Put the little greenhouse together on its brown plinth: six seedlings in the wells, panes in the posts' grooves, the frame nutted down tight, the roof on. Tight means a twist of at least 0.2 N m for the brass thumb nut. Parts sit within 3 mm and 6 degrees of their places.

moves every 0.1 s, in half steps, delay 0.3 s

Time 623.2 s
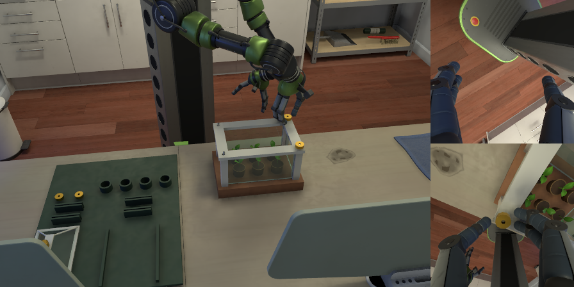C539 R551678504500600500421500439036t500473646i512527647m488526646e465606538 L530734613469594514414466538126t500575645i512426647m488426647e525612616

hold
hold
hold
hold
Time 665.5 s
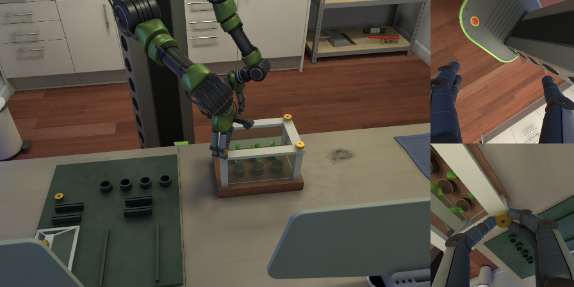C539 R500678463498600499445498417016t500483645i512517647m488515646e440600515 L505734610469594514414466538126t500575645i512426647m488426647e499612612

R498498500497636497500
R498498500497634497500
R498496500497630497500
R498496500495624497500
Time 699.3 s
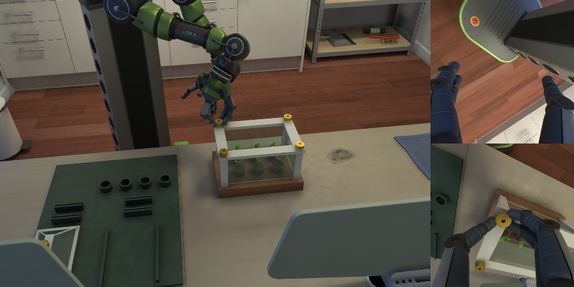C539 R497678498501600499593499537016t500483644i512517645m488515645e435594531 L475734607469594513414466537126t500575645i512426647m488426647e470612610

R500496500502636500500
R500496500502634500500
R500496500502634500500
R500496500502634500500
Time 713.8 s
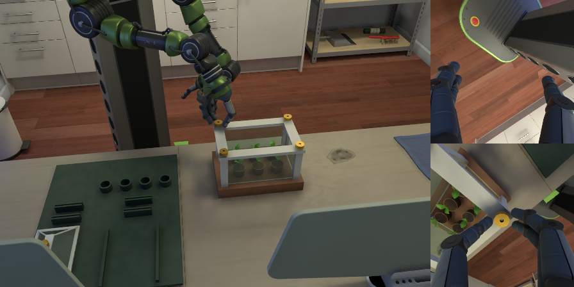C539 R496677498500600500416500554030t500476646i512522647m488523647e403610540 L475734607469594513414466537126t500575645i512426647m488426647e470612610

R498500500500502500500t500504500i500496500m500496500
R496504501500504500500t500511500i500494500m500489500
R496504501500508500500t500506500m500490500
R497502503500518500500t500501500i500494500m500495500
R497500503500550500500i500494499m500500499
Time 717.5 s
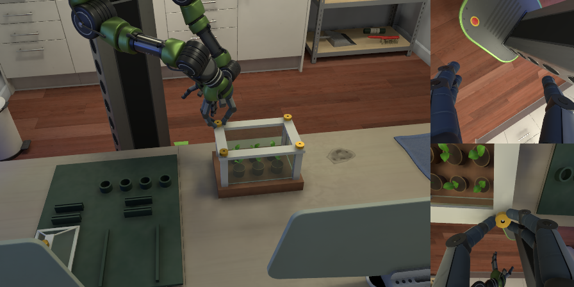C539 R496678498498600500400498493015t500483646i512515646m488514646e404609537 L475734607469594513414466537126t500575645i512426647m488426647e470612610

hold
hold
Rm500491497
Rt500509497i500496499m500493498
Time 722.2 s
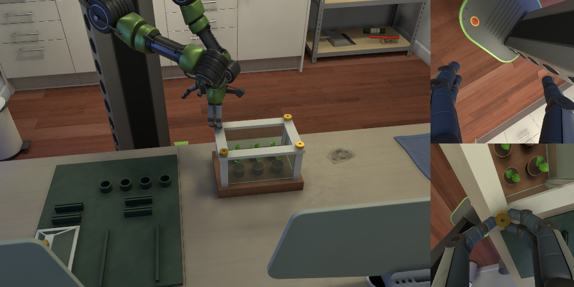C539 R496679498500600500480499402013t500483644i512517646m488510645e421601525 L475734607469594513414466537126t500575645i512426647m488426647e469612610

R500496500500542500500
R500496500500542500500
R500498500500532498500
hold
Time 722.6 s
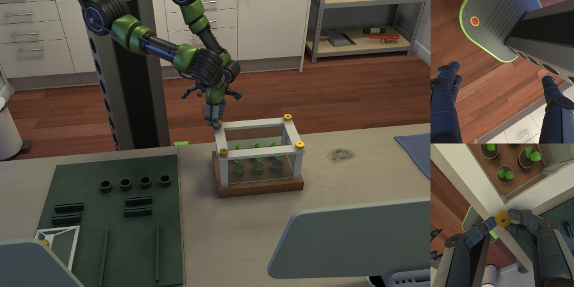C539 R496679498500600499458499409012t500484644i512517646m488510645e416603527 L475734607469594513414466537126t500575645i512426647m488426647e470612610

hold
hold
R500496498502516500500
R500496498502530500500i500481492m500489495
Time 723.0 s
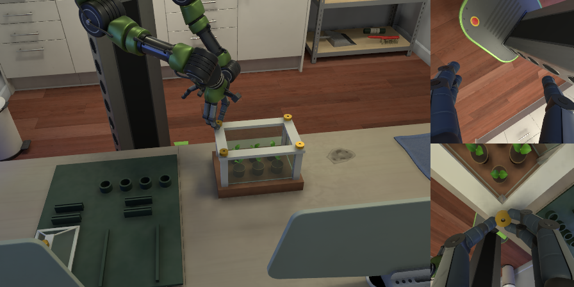C539 R496679498500600499444499417012t500484644i512517646m488510645e414604529 L475734607469594513414466537126t500575645i512426647m488426647e470612610

R500496498502540500500
R500496498500544500500
R500496498500546500500
R500496498500546498500
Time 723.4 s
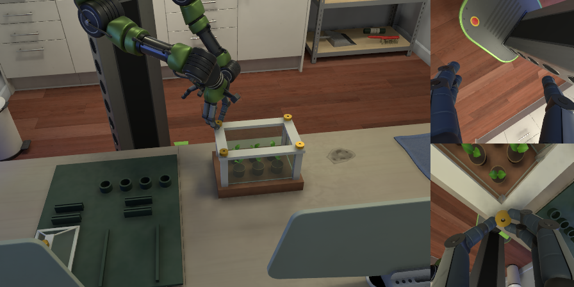C539 R496679498500600500435500424013t500484644i512516646m488510645e412605530 L475734607469594513414466537126t500575645i512426647m488426647e470612610

R500496498500546498500
R500496498500544498500
R500496498498532500500
hold
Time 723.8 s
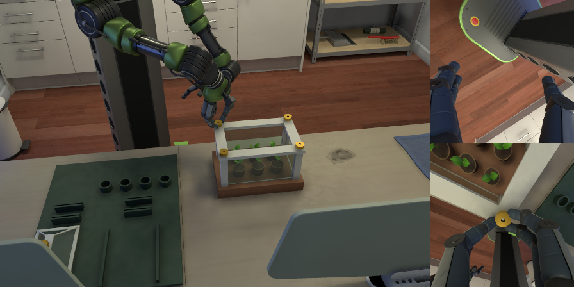C539 R496679498500600501418500443013t500483644i512516646m488510645e409607532 L475734607469594513414466537126t500575645i512426647m488426647e470612610

hold
hold
hold
R496498501500496498500t500510496i500491497m500493498
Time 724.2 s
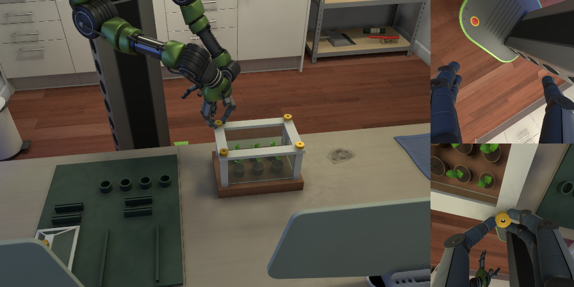C539 R497679498500600500410500457013t500484644i512516646m488512645e407608534 L475734607469594513414466537126t500575645i512426647m488426647e470612610

R496496501500490500500t500499500i500499500m500499500
R496494501500478500500t500498500i500501500m500501500
R498494500500462500500t500498500i500503500m500503500
R498494500500436500500t500498500i500504500m500504500
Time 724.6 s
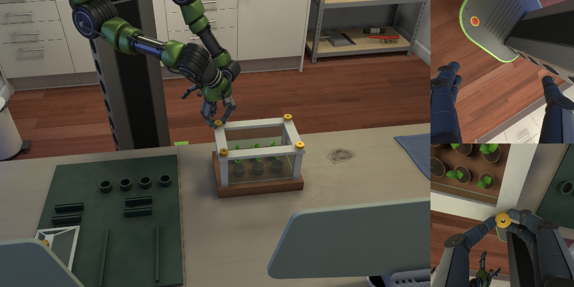C539 R496679498500600500411500455015t500482644i512516646m488512646e407608534 L475734607469594513414466537126t500575645i512426647m488426647e470612610

R498496500500418500500
R498496500502432500500m500503500
hold
R499498502t500501500
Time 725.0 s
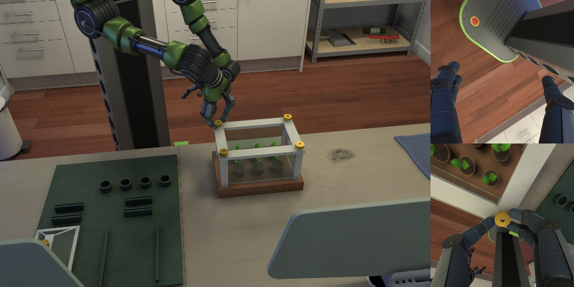C539 R496678498500600499429499430022t500479644i512520646m488516646e411606531 L475734607469594513414466537126t500575645i512426647m488426647e470612610

Rt500499500i500501500m500504500
Rt500498501m500505501
Ri500502500
R498500500500498500500t500503501i500496500m500496501
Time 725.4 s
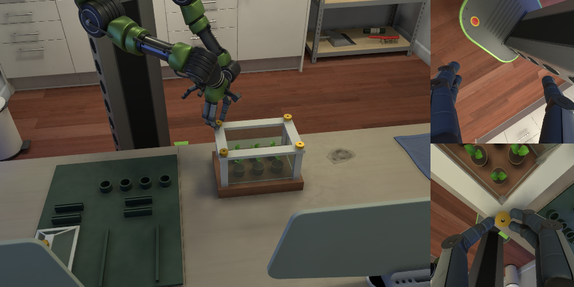C539 R496678498500600500442500419023t500479644i512521646m488518646e414604529 L475734607469594513414466537126t500575645i512426647m488426647e470612610

R496504501498494500500m500495500
Rt500504500
Rt500505500i500495500m500494500
R497500503500498500500t500501500i500501500m500495500
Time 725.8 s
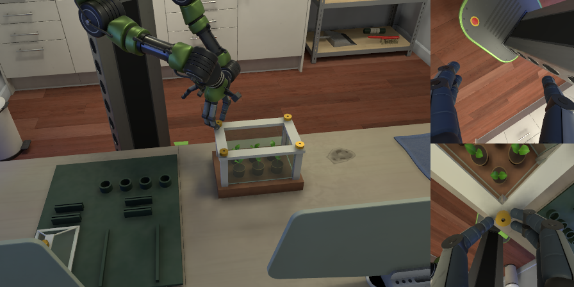C539 R496678498500600500443500418022t500480645i512519646m488518647e414604528 L475734607469594513414466537126t500575645i512426647m488426647e470612610

Rt500499500i500501500m500495500
R496500501500506500500t500505499i500496499m500497499
R498500500500520500500t500514495i500488496m500491496
R499500502500532500500t500515494m500490495
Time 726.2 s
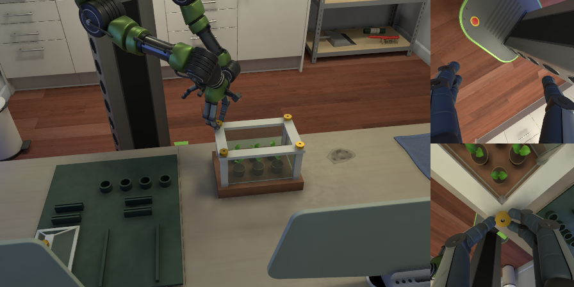C539 R496679498500600499444500417018t500481646i512519647m488514647e415604528 L475734607469594513414466537126t500575645i512426647m488426647e470612610

R499500502500538500500t500516493i500487496m500488495
R500498500500534498500t500517493i500487496m500488495
Rt500518492i500485495m500487495
Rt500520490i500483493m500487494
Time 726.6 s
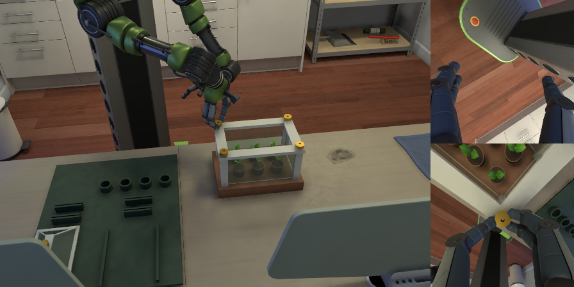C539 R496679498499600500433499426014t500484645i512517646m488512646e412605530 L475734607469594513414466537126t500575645i512426647m488426647e470612610

R500498498500504500500t500522489i500481492m500486493
Rm500487494
hold
R500498498500504498500m500488495
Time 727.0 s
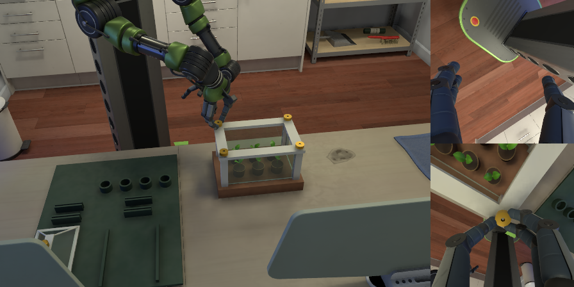C539 R496679499500600500426500432012t500484644i512517646m488509645e411606531 L475734607469594513414466537126t500575645i512426647m488426647e470612610

R500496498500516498500
R500496498500530498500
R500496498500542500500
R501496498500546500500
R501498496500548498500
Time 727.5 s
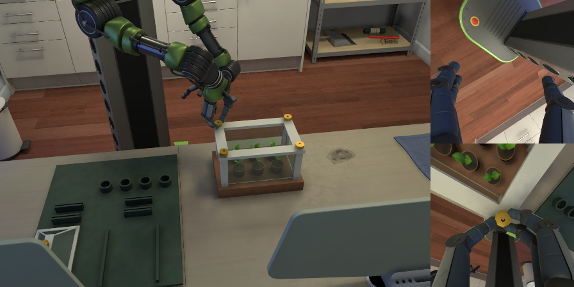C539 R496679499500600500423500436011t500484644i512517646m488509645e410606532 L475734607469594513414466537126t500575645i512426647m488426647e470612610

R501498496500550498500i500480492m500490496
R501498496500550498500
R501498494500548498500
R501498494500534498500
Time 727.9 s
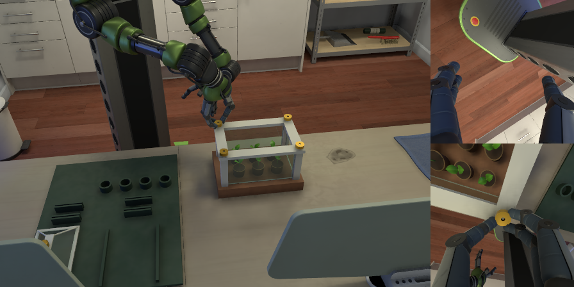C539 R496679499500600500409500457011t500484644i512517646m488508645e407608534 L475734607469594513414466537126t500575645i512426647m488426647e470612610

hold
R498500500500496500500
hold
hold
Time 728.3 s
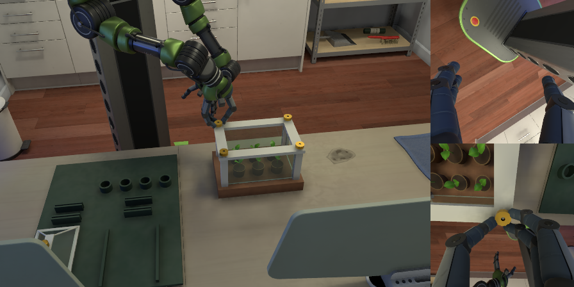C539 R497679499500600500402500479012t500484644i512518646m488509645e405609536 L475734607469594513414466537126t500575645i512426647m488426647e470612610

hold
hold
Rt500517493i500484494m500493497
Rt500506498i500494498m500498499
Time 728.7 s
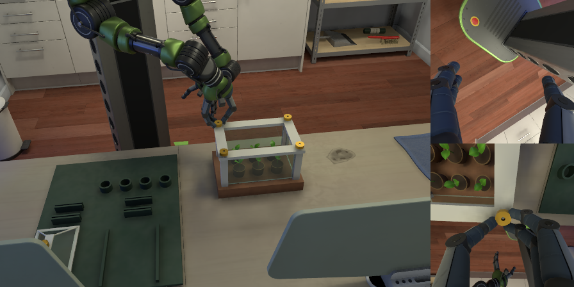C539 R497679499500600500403500475012t500485644i512518647m488508645e405608536 L475734607469594513414466537126t500575645i512426647m488426647e470612610

Rt500499500i500501500m500501500
Rt500498500i500502500m500502500
Rt500497500i500503500m500503500
Rt500497500i500504500m500504500
Rt500490500i500509500m500516501
Ri500506500m500518501
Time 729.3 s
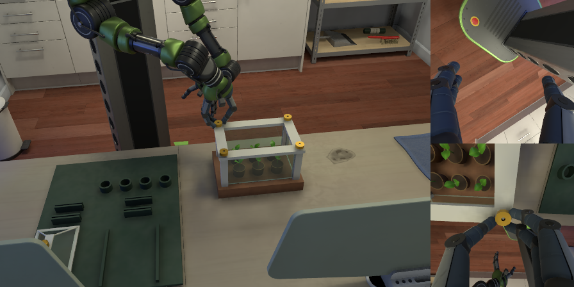C539 R497679499500600500403500476016t500482645i512520647m488510645e405608536 L475734607469594513414466537126t500575645i512426647m488426647e470612610

R498498500t500490501i500503500m500514501
Rm500505500
R496496501t500498501m500499500
R493480498
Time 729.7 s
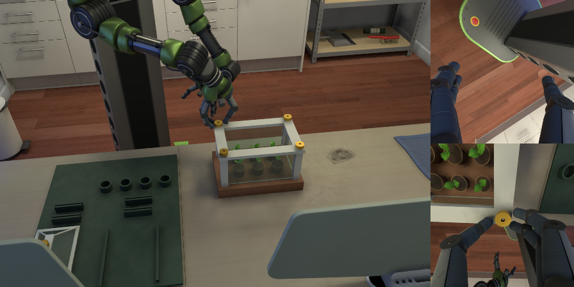C539 R497679499500600500403500476036t500473645i512527647m488525646e405608536 L475734607469594513414466537126t500575645i512426647m488426647e470612610

R486462491500502500500t500502500
R462456472498508500500t500503500
R437462451498516499500
R414478432496522499500
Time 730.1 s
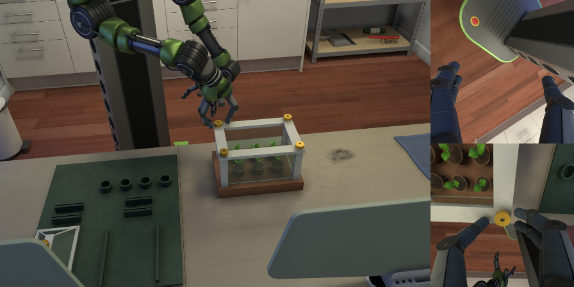C539 R496677498500600500403500476039t500470646i512527647m488526646e404609536 L475734607469594513414466537126t500575645i512426647m488426647e470612610

R401492421496526499500
R396500416494528501500
R395504414494530501500
R395502414494532501500
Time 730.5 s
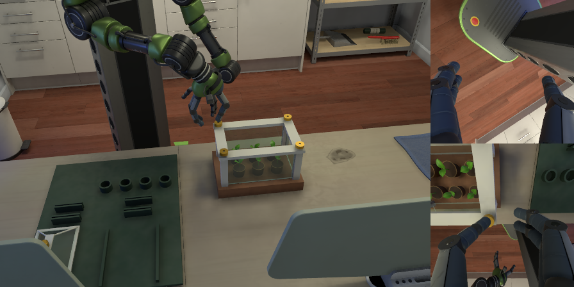C539 R486672490501600499401500486037t500473646i512527647m488526646e396611538 L475734607469594513414466537126t500575645i512426647m488426647e470612610

R395504414494532501500
R395502414492534502500
R394504417492534502500
R395502414492536502500
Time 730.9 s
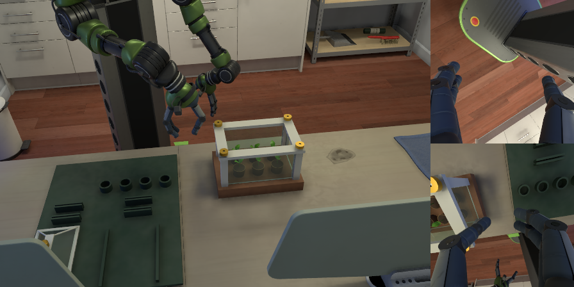C539 R468672474500600496400500504036t500473646i512527647m488526646e390612540 L475734607469594513414466537126t500575645i512426647m488426647e470612610

R395502414492536502500
R395504414492536502500
R396504416493536504500
R396502416493536504500
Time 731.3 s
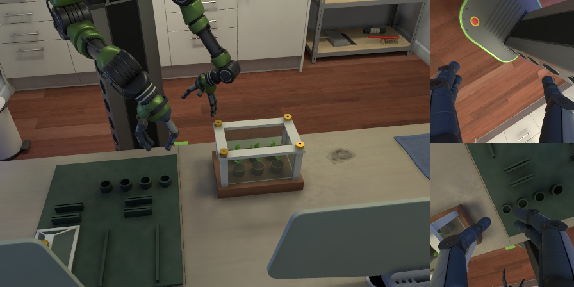C539 R450673459499600493403500524036t500473646i512527647m488526646e387612540 L475734607469594513414466537126t500575645i512426647m488426647e470612610

R395502414493534504500
R395502414493534504500
R395502414495534505500
R396502416495534505500
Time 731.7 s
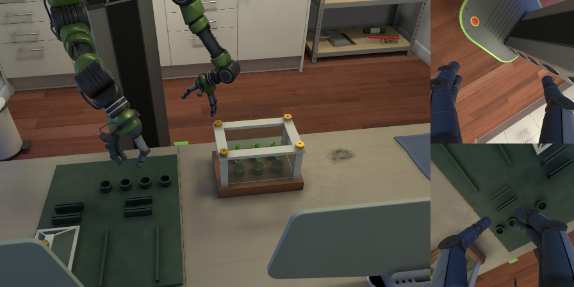C539 R432674445495599490410500544036t500473646i512527647m488526646e386611537 L475734607469594513414466537126t500575645i512426647m488426647e470612610

R395502414495534505500
R395502414493532506500
R397502414493532506500
R398502418495530505500
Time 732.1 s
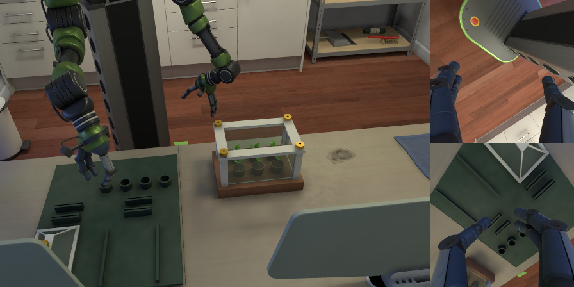C539 R414674430491599489421500561036t500473646i512527647m488526646e386610529 L475734607469594513414466537126t500575645i512426647m488426647e470612610

R400502419497528505500
R410500427497524503500
R426500440497518503500
R452498464497512503500
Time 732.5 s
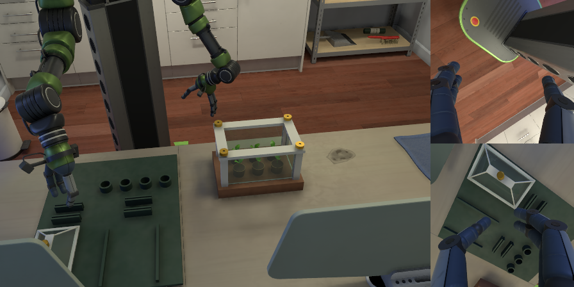C539 R396675415486598488434500575036t500473646i512527647m488526646e384607518 L475734607469594513414466537126t500575645i512426647m488426647e470612610

R475498483
hold
hold
hold
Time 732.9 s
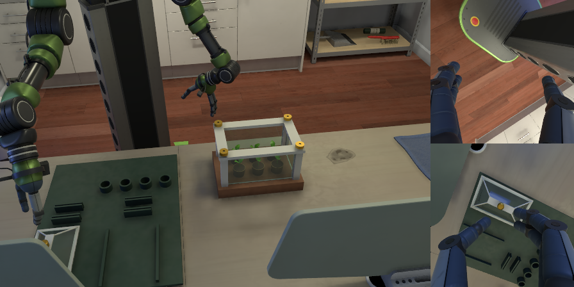C539 R384675405484598488442500581036t500473646i512527647m488526646e382604511 L475734607469594514414466537126t500575645i512426647m488426647e469612610

hold
hold
hold
R503498503
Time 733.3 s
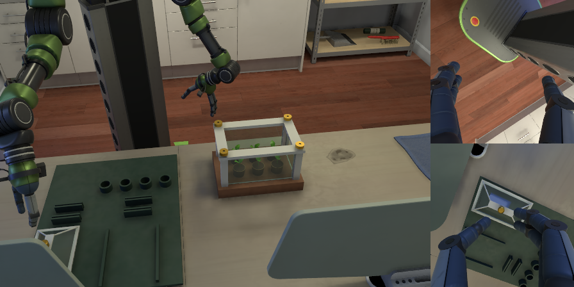C539 R384675404483598488442500581036t500473646i512527647m488526646e382604510 L475734607469594514414466537126t500575645i512426647m488426647e469612610

R505498503
hold
hold
hold
hold
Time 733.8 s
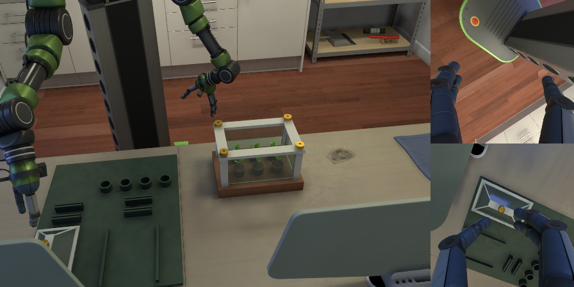C539 R384675404483598488442500581036t500473646i512527647m488526646e382604511 L475734607469594514414466537126t500575645i512426647m488426647e470612610

R499508502e500510498 L500510502e500510500
R499524502e500526498 L500526502e500526500
R499542502e500542498 L500546502e506542499
R500556502e499550496 L500558502e513552495
R500560502e501552496 L500562502e517554492
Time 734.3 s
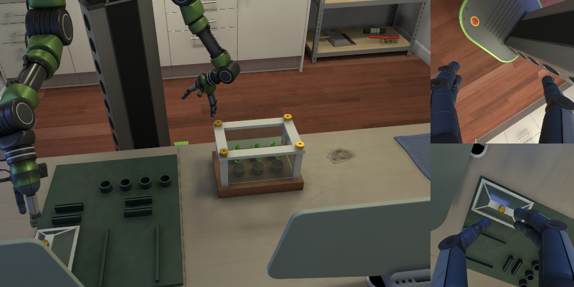C539 R384677405483598488442500581036t500473646i512527647m488526646e382606510 L475736607469594513414466537126t500575645i512426647m488426647e470614610

R500556502e500552498 L500558500e509554496
R500550502e500552498 L499552502e498552500
R500538502e500552502 L500540502e481550509
L499522502
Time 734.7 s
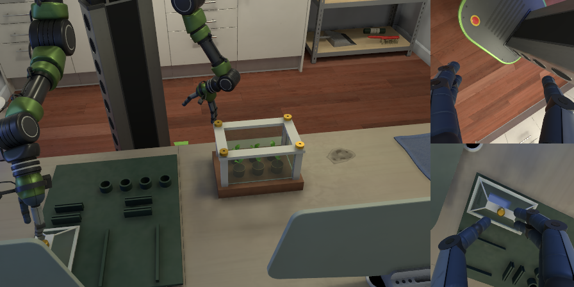C539 R384687404483598488442500581036t500473646i512527647m488526646e382614510 L475746607469594514414466537126t500575645i512426647m488426647e472622609

hold
hold
hold
hold
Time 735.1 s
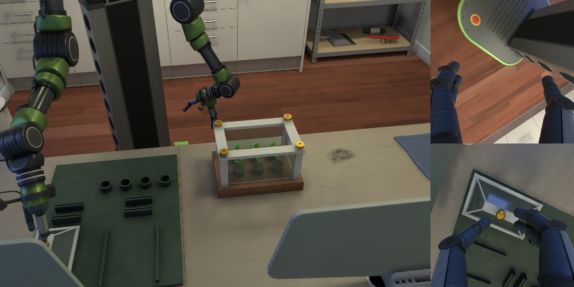C539 R385692404483598488442500581036t500473646i512527647m488526646e382621510 L475751607469594514414466537126t500575645i512426647m488426647e469629610

R500500502t500501500i500499500
R502512500500498500500m500499500
R503524495
R503536495i500499500
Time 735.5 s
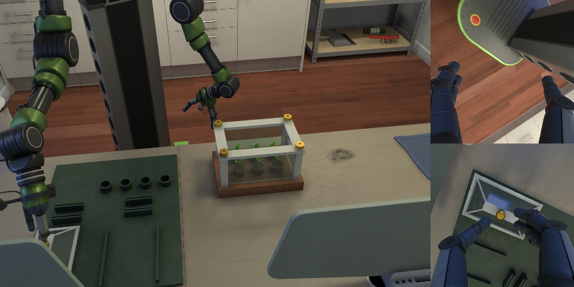C539 R385692404483598488442500581036t500473646i512526647m488526646e382621510 L475751607469594514414466537126t500575645i512426647m488426647e469629610

R503540495500498500500
R502538500
R500530502
R500518502
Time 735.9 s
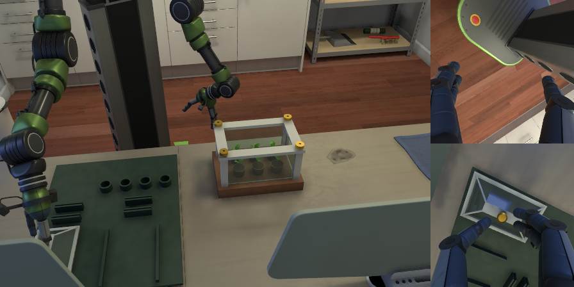C539 R385698403483598488441500581035t500474646i512525647m488525646e383620508 L475751607469594513414466537126t500575645i512426647m488426647e469629610

hold
hold
hold
Rt500505500i500496500m500496500
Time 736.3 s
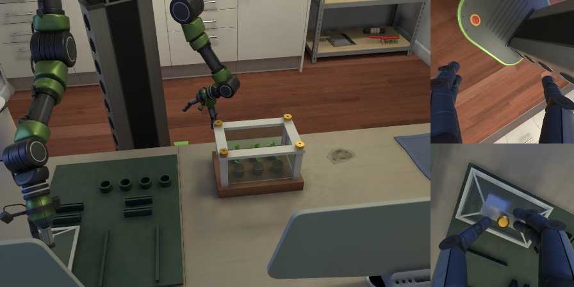C539 R385702403483598488441500581034t500474646i512525647m488525646e383619506 L475751607469594514414466537126t500575645i512426647m488426647e469629610

Rt500512500i500488500m500489500
Rt500509500i500491500m500492500
Rt500504498i500496499m500497499
Rt500503500i500497500m500498500
Rt500503499i500497499m500498500
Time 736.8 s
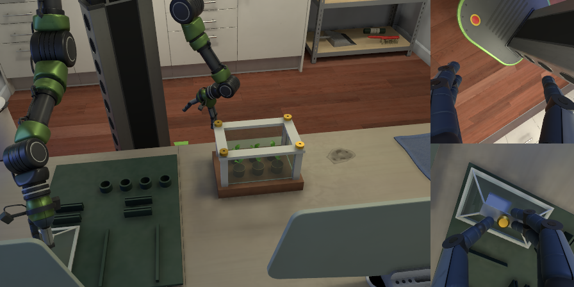C539 R385702403483598488441500581018t500482646i512517647m488518647e383619506 L475751607469594514414466537126t500575645i512426647m488426647e469629610

Rt500508498i500494498m500494499
Rt500512495i500491497m500491497
Rt500512495i500491497
Rm500492497
Rm500492497
hold
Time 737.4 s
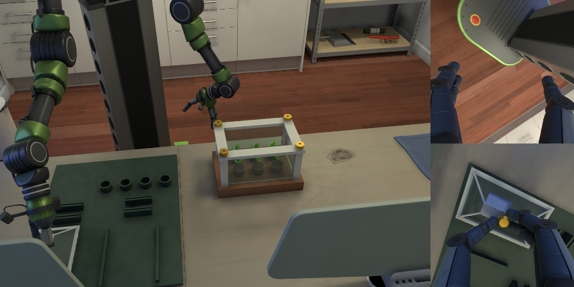C539 R385702403483598488441500581010t500487644i512514646m488515646e383619506 L475751607469594514414466537126t500575645i512426647m488426647e469629610

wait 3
R500496502
hold
hold
R503476505
R513454509500498500500
R534436521500490500500
R555428534500484500500
R578430549500476500500
R594432558500472500500
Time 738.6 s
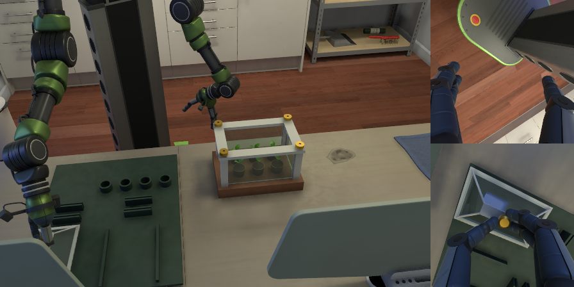C539 R386698404484598488440500580010t500487644i512514646m488515646e383620509 L475751607469594514414466537126t500575645i512426647m488426647e469629610

R601436562500468500500
R606438563500466500500
R606440563500464498500
R606442565501464498500
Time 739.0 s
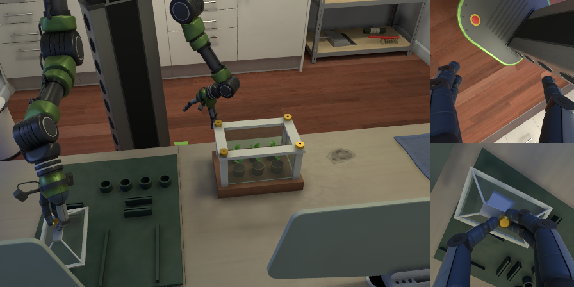C539 R400686411485598485430500571010t500487644i512514646m488515646e386624519 L475751607469594514414466537126t500575645i512426647m488426647e469629610

R606442565502462500500
R606442565500462500500
R608444565500460500500
R608446565502460500500
